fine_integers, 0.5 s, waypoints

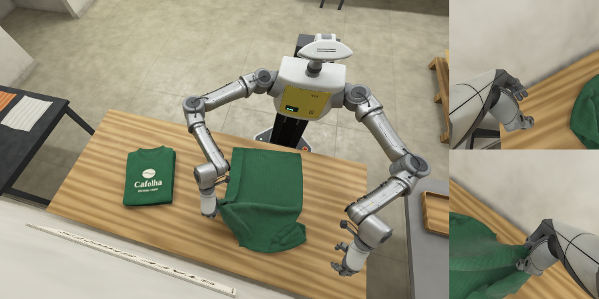R 759 -281 200, -10 12 -99, 99 15 -8, 3, tips 16 32 135, 25 51 135, 6 53 135, -11 52 132. L 804 238 201, -8 -14 -99, -100 -1 9, 45, tips 14 -20 134, 25 -82 135, 7 -82 136, -11 -81 131. Base. Camera 939 -128 1220, -42 -18 -89, -28 96 -6
75873,-28084,19956,-19580,-22581,-405,349,1552,3241,13465,2486,5120,13475,607,5300,13532,-1146,5151,13165,80422,23822,20142,21293,-20861,592,4536,1358,-2020,13415,2465,-8170,13523,660,-8182,13557,-1090,-8146,13147,0,0,0

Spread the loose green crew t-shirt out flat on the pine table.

75873,-28204,20107,-19539,-22567,-357,40,1606,3616,13423,2484,5110,13505,609,5068,13506,-1146,5197,13163,80356,23915,20207,21281,-20892,547,4527,1347,-1983,13441,2468,-8166,13525,645,-8207,13487,-1087,-8151,13144,-7,-1,0
